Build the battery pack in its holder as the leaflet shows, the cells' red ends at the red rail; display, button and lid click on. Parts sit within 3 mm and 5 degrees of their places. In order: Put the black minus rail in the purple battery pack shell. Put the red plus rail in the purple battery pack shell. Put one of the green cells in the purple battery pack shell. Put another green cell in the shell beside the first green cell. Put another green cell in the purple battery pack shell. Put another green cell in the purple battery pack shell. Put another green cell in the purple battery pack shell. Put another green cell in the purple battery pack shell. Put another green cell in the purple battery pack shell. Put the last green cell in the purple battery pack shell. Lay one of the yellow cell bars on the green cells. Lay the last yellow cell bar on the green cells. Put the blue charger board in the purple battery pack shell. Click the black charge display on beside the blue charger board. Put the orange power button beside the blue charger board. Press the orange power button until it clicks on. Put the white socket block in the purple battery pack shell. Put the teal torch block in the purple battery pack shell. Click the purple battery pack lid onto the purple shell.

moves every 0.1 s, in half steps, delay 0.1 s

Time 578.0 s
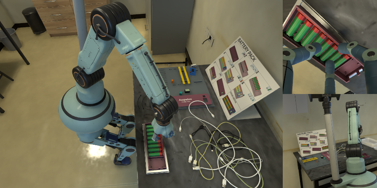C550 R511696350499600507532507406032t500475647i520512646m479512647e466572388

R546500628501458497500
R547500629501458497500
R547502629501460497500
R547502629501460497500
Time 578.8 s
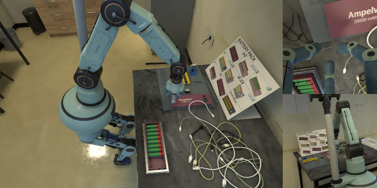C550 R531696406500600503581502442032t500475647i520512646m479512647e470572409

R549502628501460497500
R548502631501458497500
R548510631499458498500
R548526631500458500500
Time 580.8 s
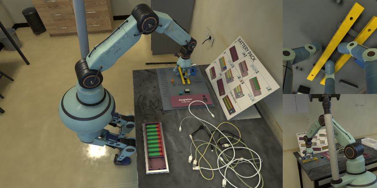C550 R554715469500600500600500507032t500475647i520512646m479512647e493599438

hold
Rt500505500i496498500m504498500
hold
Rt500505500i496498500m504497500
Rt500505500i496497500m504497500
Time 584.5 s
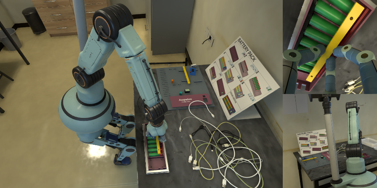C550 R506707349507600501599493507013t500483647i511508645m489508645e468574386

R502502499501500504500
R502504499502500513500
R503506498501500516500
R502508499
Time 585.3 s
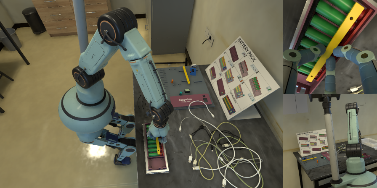C550 R507709349498600502600502507013t500483647i511508645m489508645e472577384

R500506500
R500500500
hold
hold
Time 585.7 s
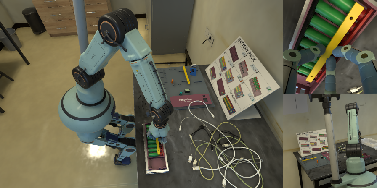C550 R507710349498600502600502507013t500483647i510508645m490508645e472577384

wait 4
Rt500504498i500498499m501498499
Rt500499499i505501501m495501501
Rt500494500i509503502m491503502
Rt500494500i509504502m490504502
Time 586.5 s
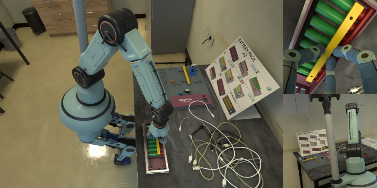C550 R507710349498600502600502507015t500482647i512508645m489508645e472577384

R500500500t500495500i509504501m490504502
Rt500498500i507504501m492504502
Ri506504501m493504502
hold
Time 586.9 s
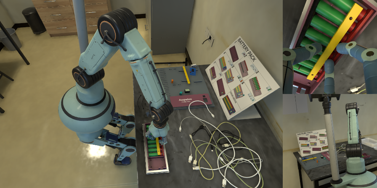C550 R506709349498600502600502507030t500476647i520511646m480510646e472577384

R503500501m495505502
R503496501
R503488501i502503502
R503476501m498505501
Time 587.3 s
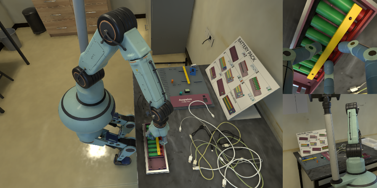C550 R506709349498600502600502507035t500476647i523512646m477511647e471576384

R509456513i499501500m500503500
R514440532i497498499m502499499
R527448559m503497499
R539470584
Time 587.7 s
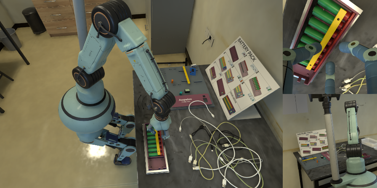C550 R509699354498600501600502507035t500476647i522513647m477514647e467572390

R551486606
R556496617501500497500m501499500
R558500620501500497500
R557500623
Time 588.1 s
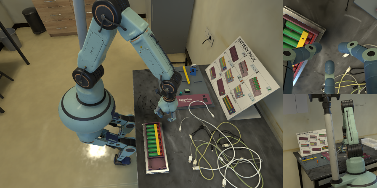C550 R520696377499600501600501507033t500476647i521512647m479512647e466570399

R556500621
R558502624502500499500
R558502624
R558502624
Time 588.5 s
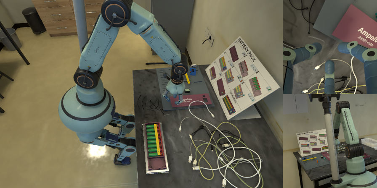C550 R532696404499600500600501507032t500476647i521512647m479512647e470572407

R559502622
R560502623502500499500
R557504623
R558506624501500497500
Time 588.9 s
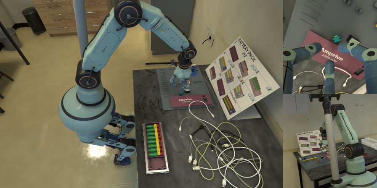C550 R544696430499600500600501507032t500476647i521512647m479512647e478577416

R559518622
R558532620
R552548612
R544558596
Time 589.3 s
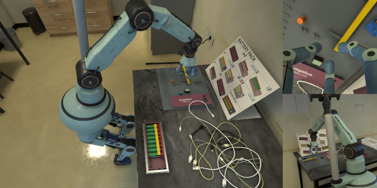C550 R556700456499600500600501507032t500476647i521512647m479512647e488588428

R532552567
R520536542
R510518519
R503506505
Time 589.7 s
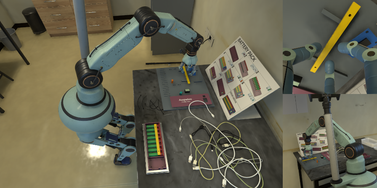C550 R562709470499600500600501507032t500476647i521512647m479512647e495601437

hold
hold
R502514499
R502528499
R500526500
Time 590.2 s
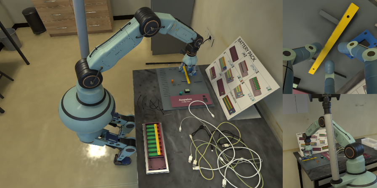C550 R563711470500600500600500507032t500476647i521512647m479512647e496603438

R500516500
R500508500
hold
hold
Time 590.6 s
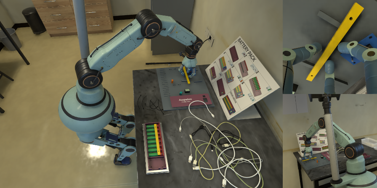C550 R563715470500600500600500507032t500476647i521512647m479512647e497605438

hold
Rt500505500i495497500m505498500
hold
Rt500505500i495497500m505497500
Rt500505500i495497500m505497500
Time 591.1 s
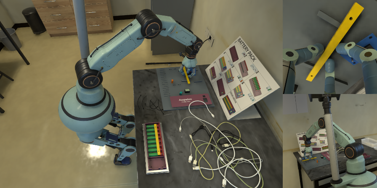C550 R563715470500600500600500507024t500480647i517510647m483510647e497605438

Rt500504499i495497498m504497498
Rt500506497i493496496m507496496
hold
R500498500t500506498i494496498m506496498
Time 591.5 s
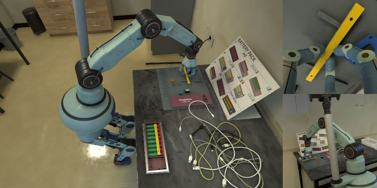C550 R563715470500600500600500507015t500483646i512508645m488508645e497605438

R500488500t500506498i497496499m503496499
R498472497499502498500
R492448488499508498500m502496498
R485432474500518500500
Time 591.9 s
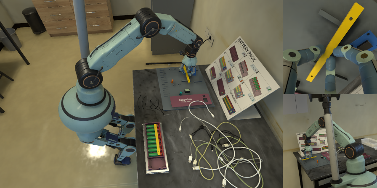C550 R562711469500600500600500506013t500483647i511508645m489508645e496603438

R473440448499538503500
R458458422499558503500i496496498m504496498
R447478401499574503500
R439492389499582503500
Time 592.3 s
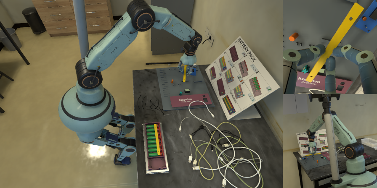C550 R555699456500600500596500473013t500483647i511508645m489508645e489591431

R436498382498586504500
R438500385497586502500
R438500388497586502500
R437500386497586502500
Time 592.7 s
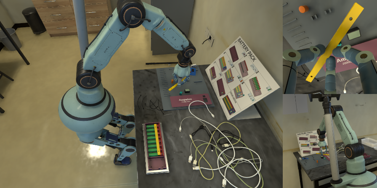C550 R542699431499600500560501420012t500483647i510508645m490508645e480579419

R436500384495586503500
R436500382495586503500
R439500387495584503500
R438500388495584503500
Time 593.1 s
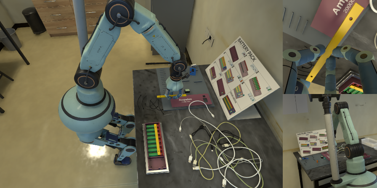C550 R528699406497600500500500400012t500483647i510508645m490508645e472573410

R436500384495586503500
R436500382495588503500
R439500382494588502500
R437500383492586503500
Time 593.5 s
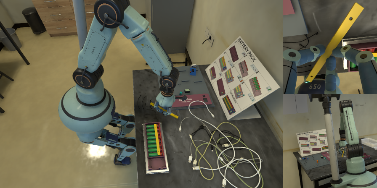C550 R514699381495600501439498421012t500483647i510508645m490508645e466570402

R438504385493584504500
R439510387493582504500i498496498m502496498
R451524408492568503500
R461534427494552502500
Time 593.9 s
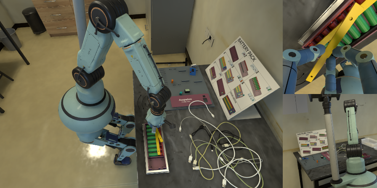C550 R501701357494600501404494472012t500483647i510508645m490508645e464570393

R477532455497532502500
R489524476497516502500
R497514492
hold
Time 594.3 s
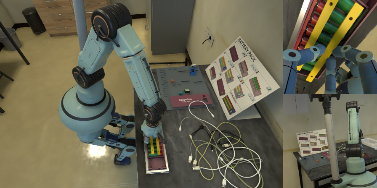C550 R496707348493600500401493493012t500483647i510508645m490508645e467573386

hold
hold
R500502500499500496500
R500506500500500486500
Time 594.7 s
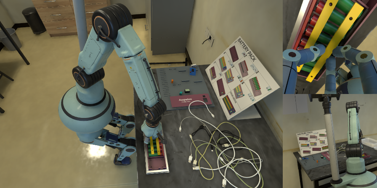C550 R497707348494600499400494493012t500483647i510508645m490508645e467573386

R497508499499500484500
R497506499499500491500
R500506500
R502508499
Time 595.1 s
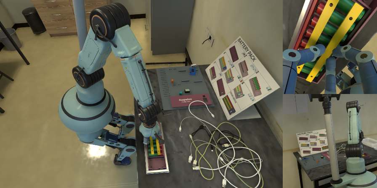C550 R496708348501600499400501493012t500483647i510508645m490508645e466573385

R500508500
R500506500
R500504500
R500500500
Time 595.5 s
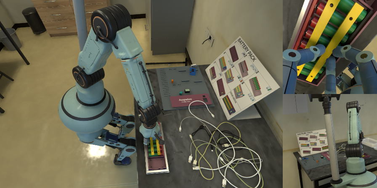C550 R497710348501600499400501493012t500483647i510508645m490508645e467573385

hold
hold
hold
hold
hold
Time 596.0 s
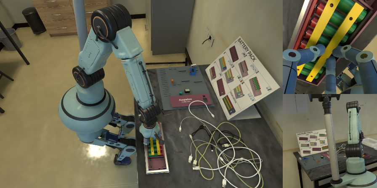C550 R496710348501600499400501493012t500483647i510508645m490508645e467573385

Ri497497498m503497498
Rt500504498i500498499m500498499
Rt500499499i505501501m495501501
Rt500495500i509503502m491503502
Ri509503502m491503502
Rt500497500i508503502m491503502
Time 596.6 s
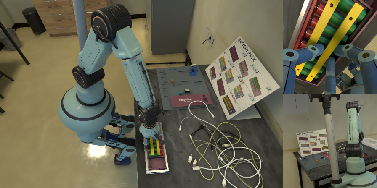C550 R497710348501600499400501493020t500479646i515509646m486509645e467573385

Ri506503501m493503502
R500498500i505504501m494503502
R498494501m495504502
R497486499i503503501
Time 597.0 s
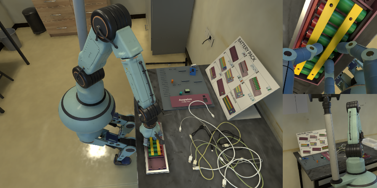C550 R497709348501600499400501493030t500478646i521511646m480510647e467573385

R499476498i501501500
R500470500i499500500m500501500
R500470500i497499500m503499499
R500482500m503498499
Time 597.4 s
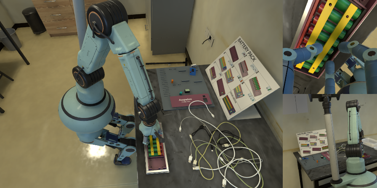C550 R496704348501600499400501493033t500477646i522512647m478513647e464571387

Ri498499500
hold
hold
Rt500497501i502501501m498501501
Rt500483505i515508504m486508504
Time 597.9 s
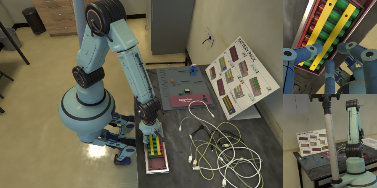C550 R496702348501600499400501493029t500477646i519511647m480511647e462570388

Rt500463506i533519505m467519505
Rt500453501i544525500m457525500
Rt500461495i537521495m463521495
Rt500477494
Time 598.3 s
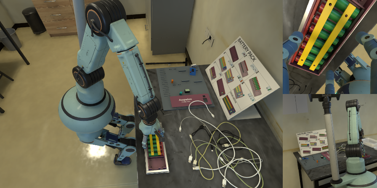C550 R496702348501600499400501493115t500434652i557533652m444533651e462570388

hold
hold
hold
R504488507500498500500t500504500i496498500m504498500
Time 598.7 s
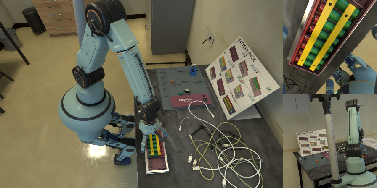C550 R496702348501600499400501493142t500418647i571541647m429540647e462570388

R510476515500494500500t500513500i490494500m511494500
R518470531502486499500i490495500
R526470543502480499500t500509499i491495499m509495499
R532482556503476501500t500506500i491495500m510495500
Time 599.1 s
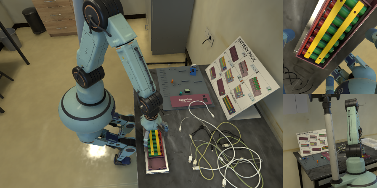C550 R499697353502600500401502485123t500431647i561535647m440535647e460568392

R536494562503474501500t500505500i490494500m510494500
R537500564503472501500t500505500i490494500m511494500
R537500564504472499500t500507500i490494500m510494500
R539500566503472498500t500508500i490494500m510494500
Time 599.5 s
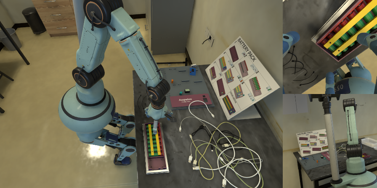C550 R507696366501600501406501466100t500438647i549528647m452528647e460567397

R539500566503472498500t500508500i490494498m510494497
R539500566503472498500t500508500i490494494m510494493
R537500564504472499500t500509500i490494490m511494489
R539500566504472499500t500509500i489494488m511494489
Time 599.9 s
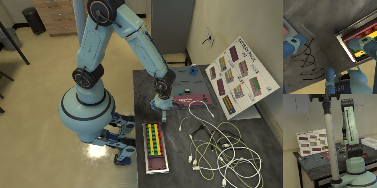C550 R515696381501600503415503447072t500448647i535520643m466520642e462567401

R539500566503472498500t500512494i490494492m510494493
R537500564503472498500t500512490i490495496m509495497
R537500564503472498500t500512487i492495499m511494499
R537500564503474498500t500511491i489494499m510494499
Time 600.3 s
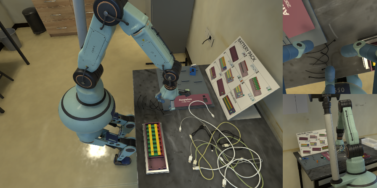C550 R523696395501600505429504430043t500464639i523513633m478513633e465569405

R539500566503474498500t500508496i495497500m505497500
R537500564503472498500t500506499i495497500m504498500
R537500564503472498500t500505500i497498500
R537500564505472497500t500505500m502499500
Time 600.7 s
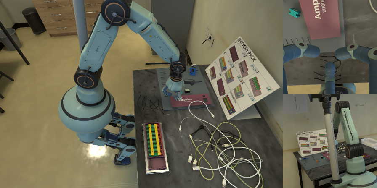C550 R533696411501600507447506416022t500475633i515508633m486508633e471572409

R539502566505472497500t500507500
R537500564503472498500t500506500
R539500566503472498500t500505500
R539500566503472498500t500501499i498499499m501499499
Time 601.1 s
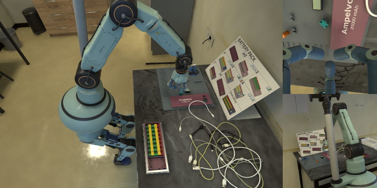C550 R540696424501600509464509407016t500482633i513508633m487508633e475575413

R539502566503472498500t500502498i495498497m504497497
R537500564504474495500t500501499i498499499m501499499
R537500564504472495500t500503499i497498498m503498498
R539500566504472495500
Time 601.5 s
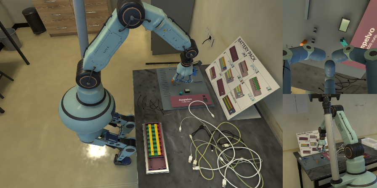C550 R549696440501599511487511402010t500484631i510506631m490506631e481580419

R539500566503472498500t500501502i503501502m498501502
R539500566502472496500
R539502566504472495500i503502502m497502502
R537506564504474495500
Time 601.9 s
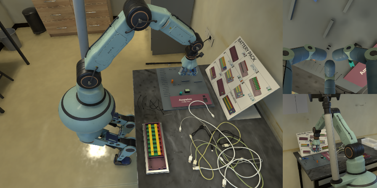C550 R556696452500599513505513401012t500485633i512507632m488507632e486585423

R537514564504472495500
R537532564504472495500
R537550564504474495500
R534562559502476496500
